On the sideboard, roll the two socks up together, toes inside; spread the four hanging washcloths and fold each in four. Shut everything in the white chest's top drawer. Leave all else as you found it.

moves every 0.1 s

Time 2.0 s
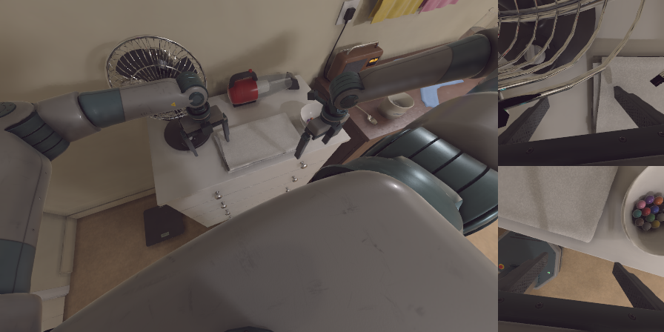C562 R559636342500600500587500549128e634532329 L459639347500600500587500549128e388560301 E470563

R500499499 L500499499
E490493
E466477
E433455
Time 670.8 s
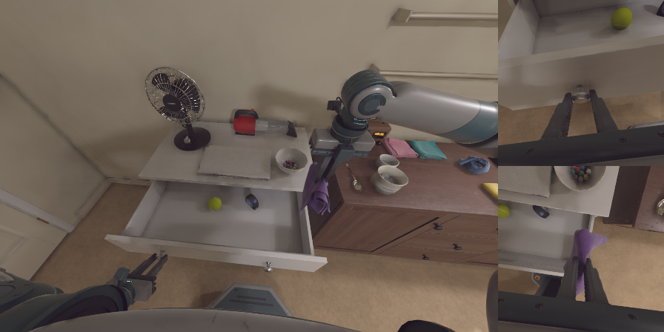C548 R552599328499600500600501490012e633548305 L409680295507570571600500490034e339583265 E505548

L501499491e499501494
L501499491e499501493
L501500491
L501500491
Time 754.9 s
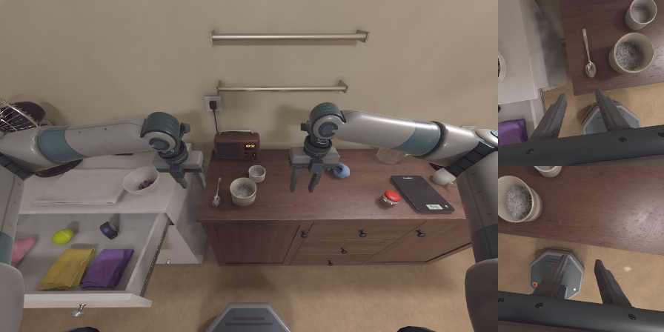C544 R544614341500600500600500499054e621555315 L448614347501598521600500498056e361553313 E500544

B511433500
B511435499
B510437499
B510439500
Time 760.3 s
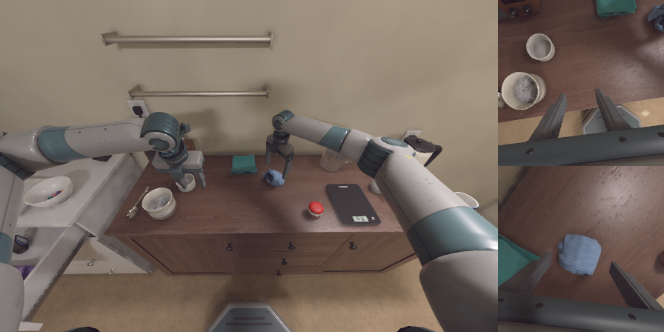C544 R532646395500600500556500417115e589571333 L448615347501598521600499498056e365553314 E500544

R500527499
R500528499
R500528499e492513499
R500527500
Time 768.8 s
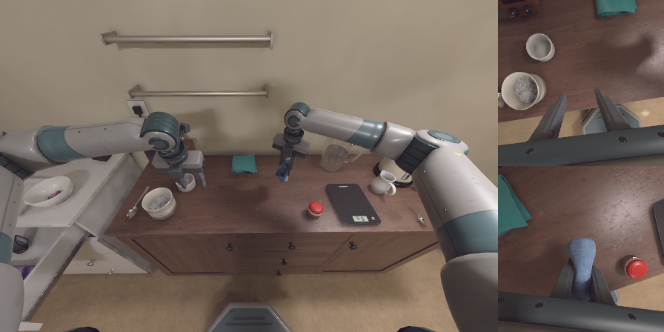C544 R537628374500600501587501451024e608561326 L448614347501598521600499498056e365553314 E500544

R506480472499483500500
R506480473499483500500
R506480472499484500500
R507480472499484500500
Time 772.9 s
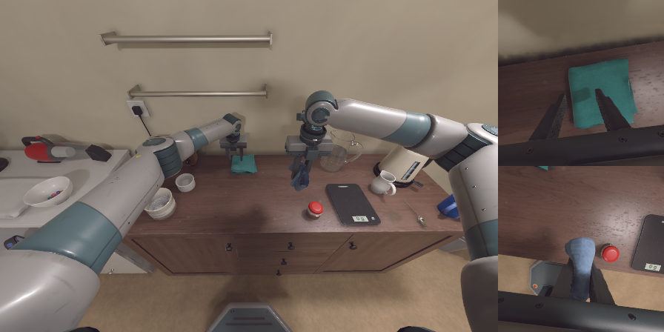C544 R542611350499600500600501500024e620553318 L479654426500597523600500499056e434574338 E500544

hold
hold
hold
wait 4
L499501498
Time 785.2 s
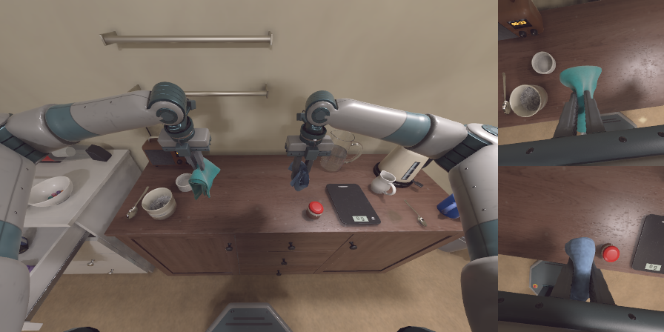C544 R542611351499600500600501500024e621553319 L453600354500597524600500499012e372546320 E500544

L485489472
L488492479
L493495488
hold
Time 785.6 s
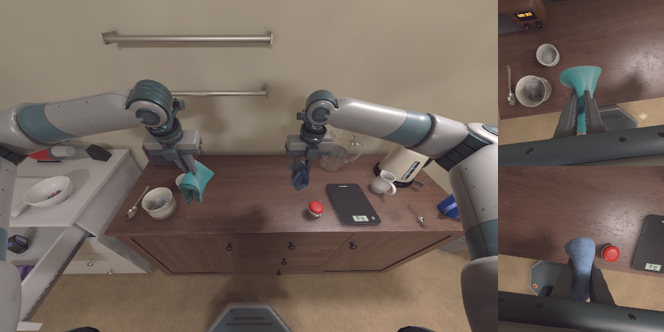C544 R542610351499600500600501500024e621553319 L449597348500597524600500499012e367544316 E500544

L500499498
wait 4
L501499499
hold
hold
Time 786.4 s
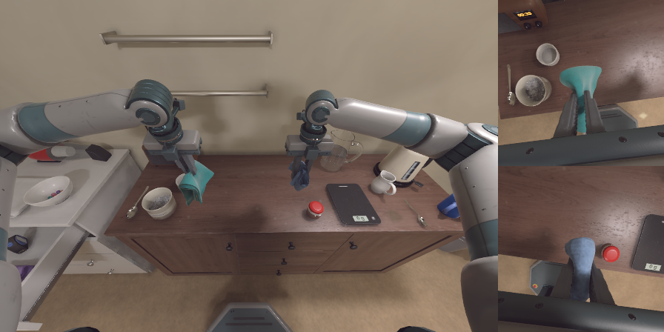C544 R542610351499600500600501500024e621553319 L449597348500597524600500499012e367544316 E500544

hold
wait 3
B500502500
B499506500
B498510500
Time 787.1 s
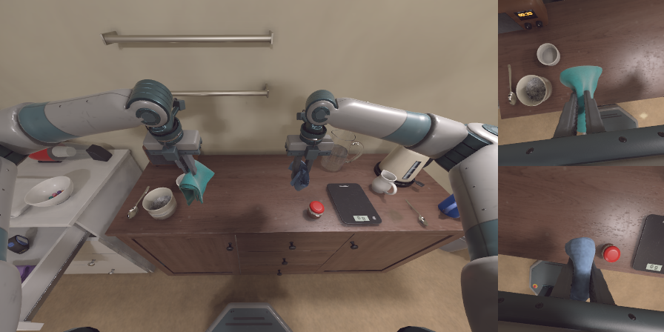C544 R542610351499600500600501500024e621553319 L449597348500597524600500499012e367544315 E500544

B497515500
B496519500
B496523500
B495527501
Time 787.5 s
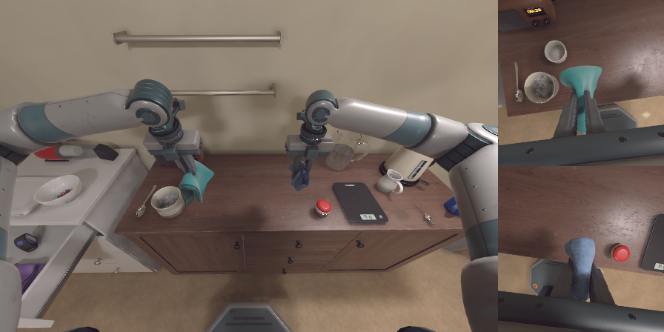C544 R542610351499600500600501500024e622553319 L449597348500597524600500499012e368544316 E500544

B494531501
B493535500
B493538500
B492542500
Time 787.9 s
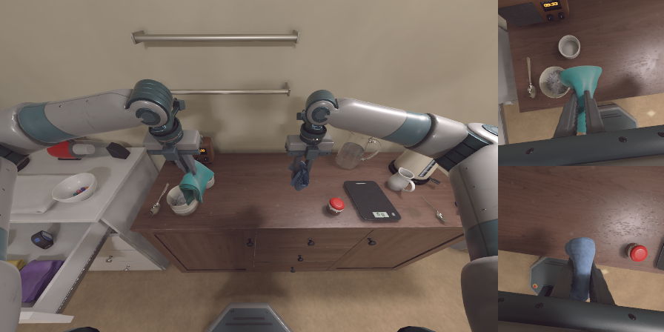C544 R542610351499600500600501500024e623553319 L449597348500597524600500499012e369544316 E500544

B491545501
B491549501
B491552501
B490555500
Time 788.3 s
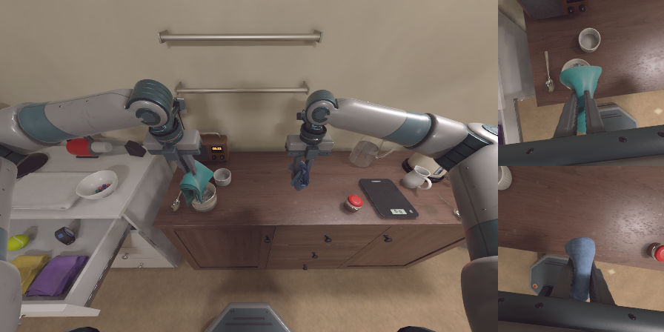C544 R542610351499600500600501500024e624553319 L449597348500597524600500499012e370544316 E500544

B489557500
B488560501
B488562501
B488565501
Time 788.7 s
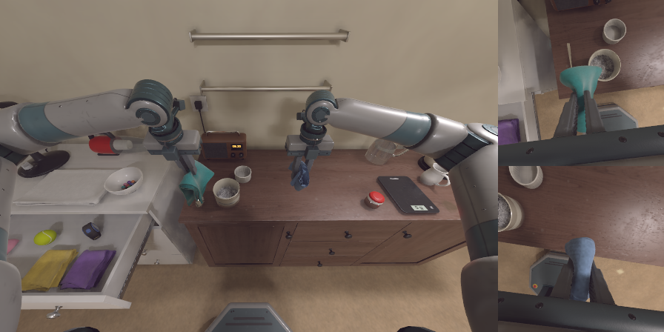C544 R542610351499600500600501500024e624553319 L449597348500597524600500499012e370544316 E500544

B488567501
B487568501
B487569501
B486571500
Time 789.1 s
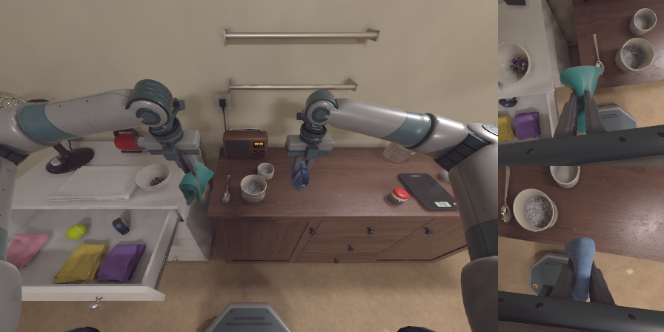C544 R542610351499600500600501500024e625553319 L449597348500597524600500499012e371544316 E500544

B486572500
B486572501
B487573501
B486573501
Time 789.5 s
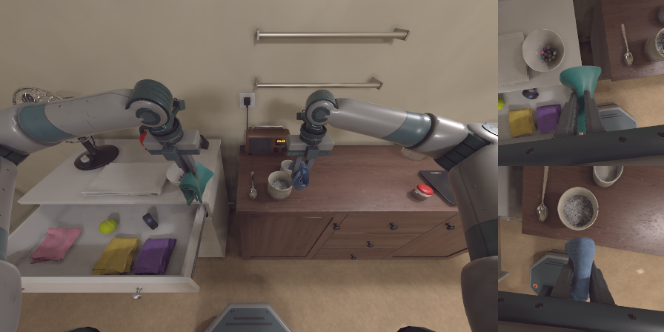C544 R542610351499600500600501500024e625553320 L449597348500597524600500499012e371544316 E500544

B486573501
B486573501
B487572501
B487571501
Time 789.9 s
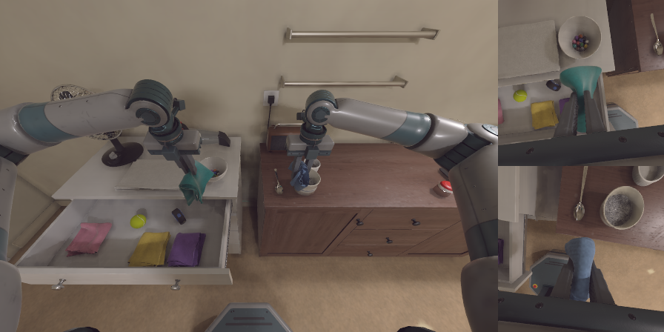C544 R542610351499600500600501500024e625553319 L449597348500597524600500499012e371544316 E500544

B487571501
B487570500
B487568500
B487566501
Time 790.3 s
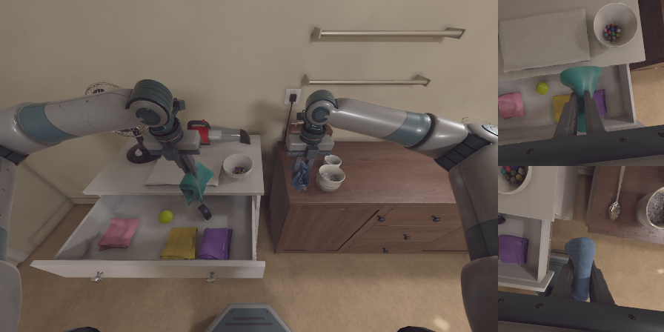C544 R542610351499600500600501500024e625553319 L449597348500597524600500499012e371544316 E500544

B488564501
B488561501
B489559501
B489557501
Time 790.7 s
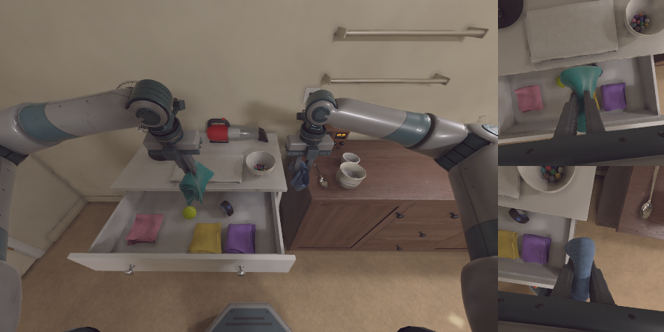C544 R542610351499600500600501500024e624553319 L449597348500597524600500499012e370544316 E500544

B490554500
B490551500
B491548500
B492545501
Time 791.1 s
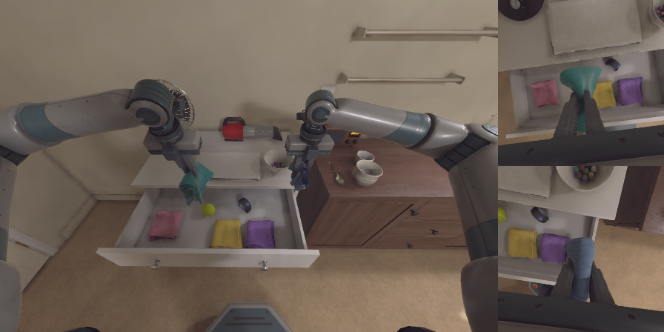C544 R542610351500600500600500500024e624553319 L449597348500597524600500499012e370544316 E500544

B492541501
B493537500
B494534500
R502499499500500500500 B494530500
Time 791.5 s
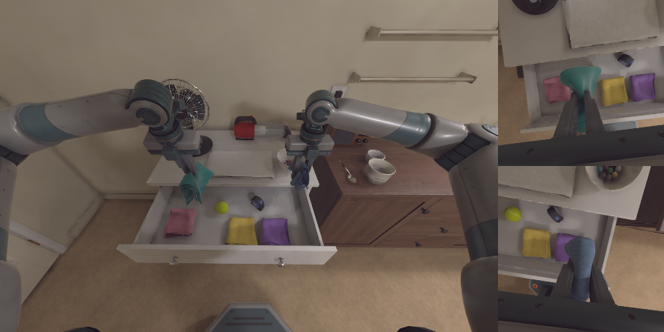C544 R542610351499600500600501500024e623553319 L449597348500597524600500499012e369544316 E500544

B495526500
B496522501
B497518501
B497513500
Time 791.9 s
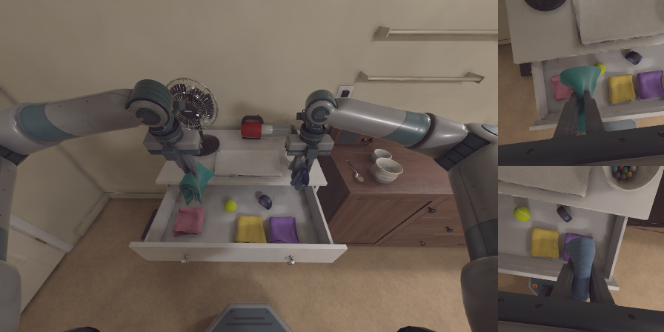C544 R543610351500600500600500500024e622553319 L449597348500597524600500499012e368544316 E500544

L502499499 B498509500
B499505500
hold
hold
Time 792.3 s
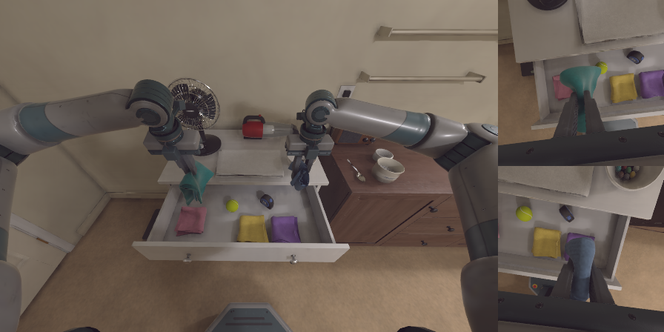C544 R542610351500600500600500500024e621553319 L449597348500597524600500499012e367544316 E500544

hold
hold
hold
L503503498500500499500
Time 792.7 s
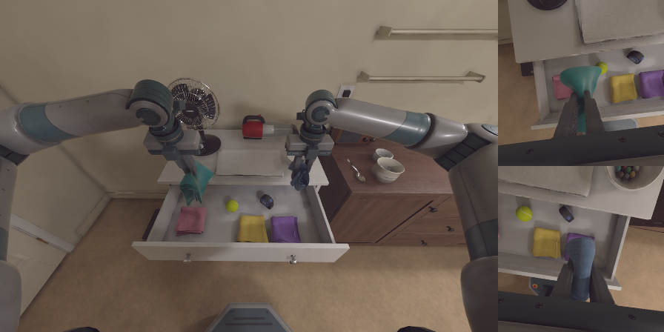C544 R542610351500600500600500500024e621553319 L449597348500597524600500499012e367544316 E500544

L507508497
L512514496500501498500
L515517496500501497500
L516519496500501497500
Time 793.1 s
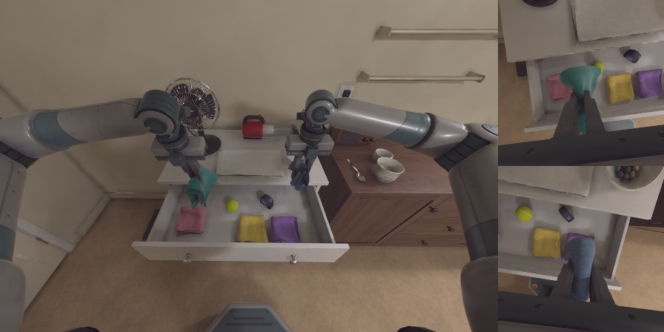C544 R542610351500600500600500500024e621553319 L454602347503597523600498499012e369547317 E500544

L516520495500501496500
L516520495
L517520495500501496500
L517520495
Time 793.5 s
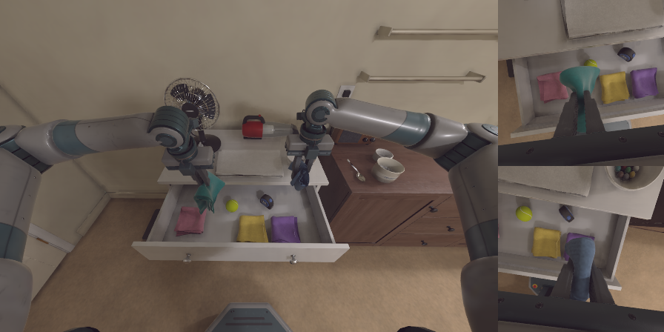C544 R542610351500600500600500500024e621553319 L459610345506597523600494497012e371553319 E500544

L517520495499501496500
L517520495
L517520496500501496500
L516520496500501496500
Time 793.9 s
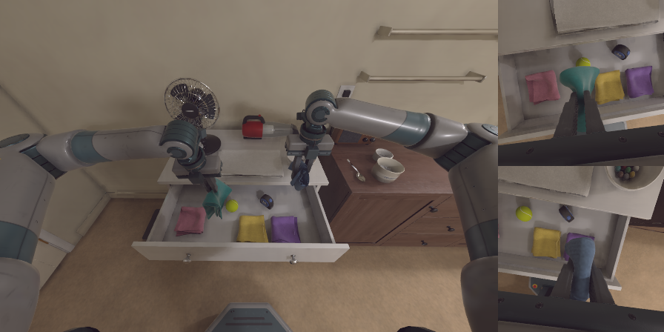C544 R542610351500600500600500500024e621553319 L466618344510597522599490496012e374559321 E500544

L516520495
L516520495500501497500
L517520495500501497500
L517519496500501496500e507514502
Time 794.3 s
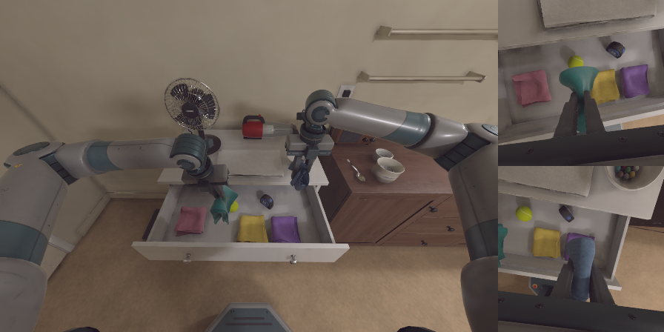C544 R542610351500600500600500500024e621553319 L471626343514597522599487495012e377565322 E500544

L517520495500501496500
L517520495500501496500
L516520495
L516519495500500497500
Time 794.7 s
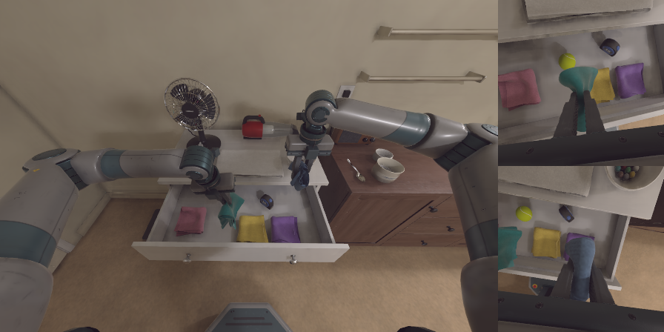C544 R542610351500600500600500500024e621553319 L477633341518596521598483495012e381571323 E500544

L516520495500501496500
L516520495499501496500
L516521495499501496500
L516520496500501496500
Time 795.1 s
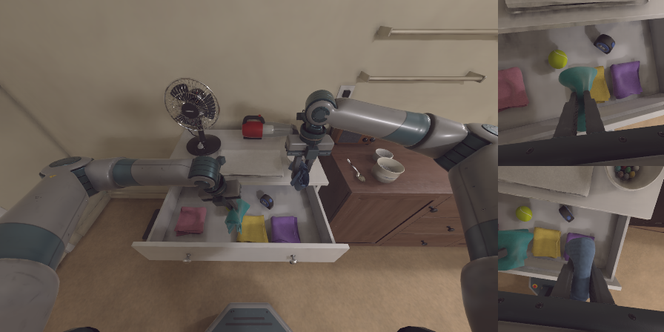C544 R542610351500600500600500500024e621553319 L483641340522596520598479494012e384577323 E500544

L515521496500501496500
L511522497500501495500
L507524497500501495500
L503524497500501494500e491516488
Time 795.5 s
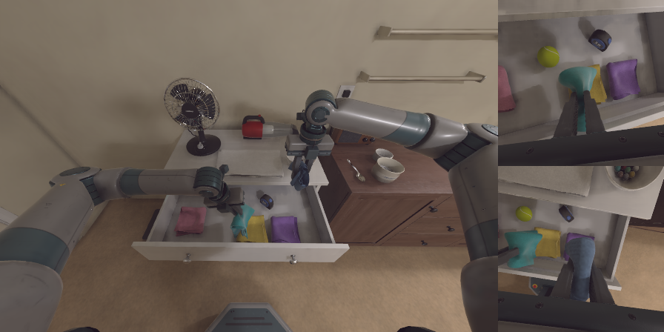C544 R542610351500600500600500500024e620553319 L487650339527594519596474493012e385585321 E500544

L500524498501501494500
L497524499501501494500
L494523499500501495500
L489521499500501496504
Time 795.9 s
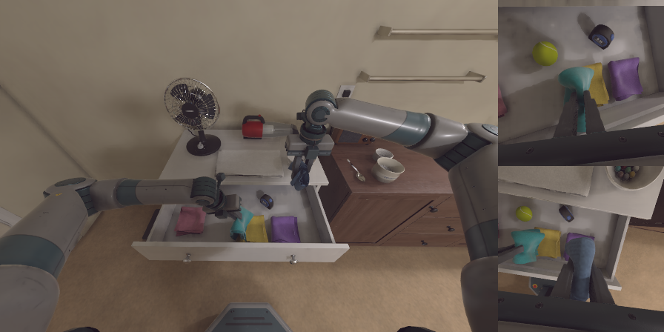C544 R542610351500600500600500500024e621553319 L486659339533592519594468492012e380590316 E500544

L485519499
L481518499
L480517499500500501500
L480517499500500502500
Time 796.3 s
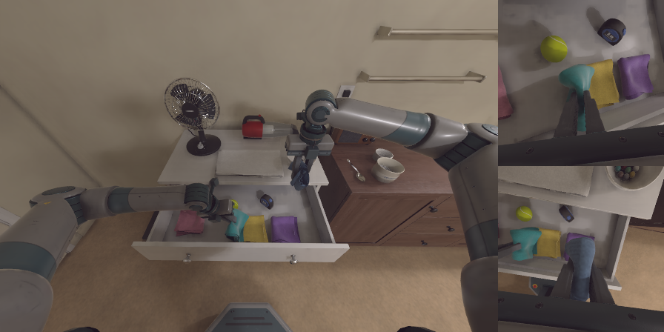C544 R542610351500600500600500500024e621553319 L479665339534592519594467491012e375592310 E500544

L481517499500499503500
L481518499500499503500
L480518499500499503500e493501493
L480518499501499504500e493500494
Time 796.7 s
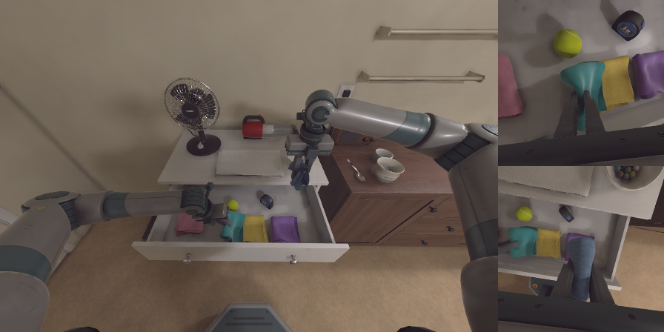C544 R542610351500600500600500500024e621553319 L472672339530593519595471492012e371593307 E500544

L480518499501499504500
L480518499500499504500
L479518499500499505500
L479518499500499505500
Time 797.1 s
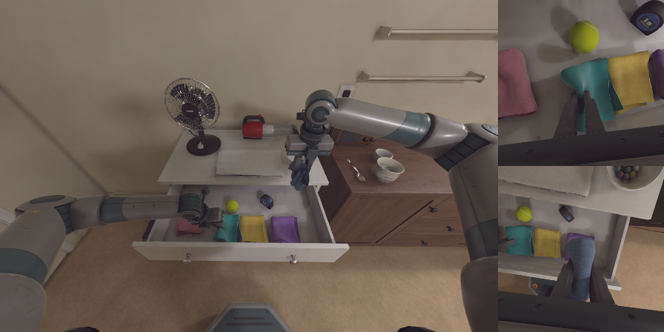C544 R542610351500600500600500500024e621553319 L465679339525595520597476493012e369594304 E500544

L479517499500499505500
L478516500500499506500
L478515499500499506500
L482513499500499505500
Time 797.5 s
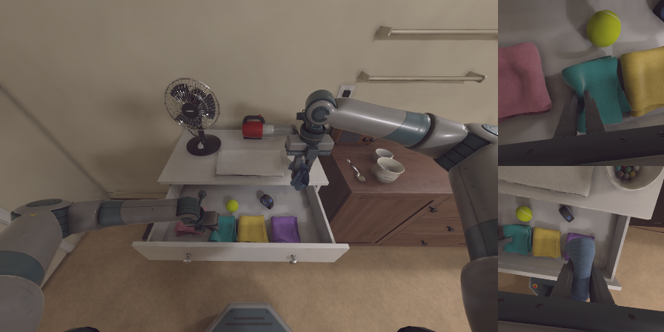C544 R542610351500600500600500500024e621553319 L457685339519596520598482494012e367595302 E500544

L487509499500499504500
L493505499
hold
L499500499
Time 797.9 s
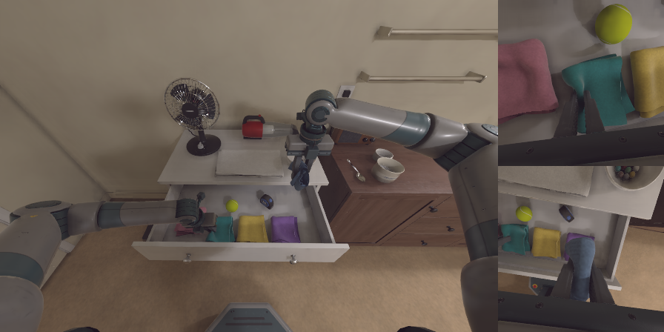C544 R542610351500600500600500500024e621553319 L455687339516597520599485495012e367596301 E500544

hold
hold
hold
L500499499500500500540
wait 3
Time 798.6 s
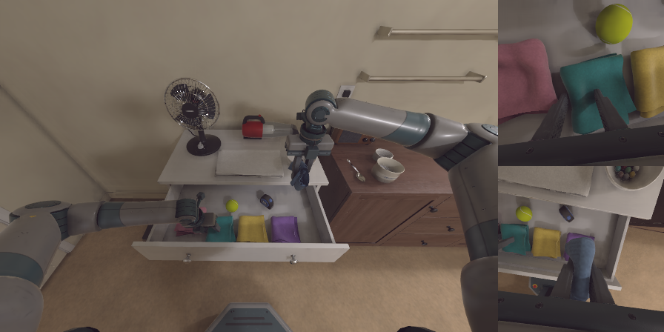C544 R542610351500600500600500500024e621553319 L455687339516597520599484495052e367596301 E500544

hold
hold
L499489499
L498479498e495488503
L496465498e492480504
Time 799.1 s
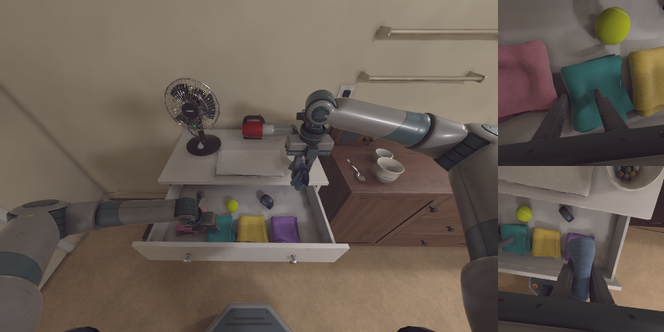C544 R542610351500600500600500500024e621553319 L454684339516597520599485495052e366594301 E500544

L496457498e490476504
L496451500e490474504
L497450501e491474505
L496449502e492473505
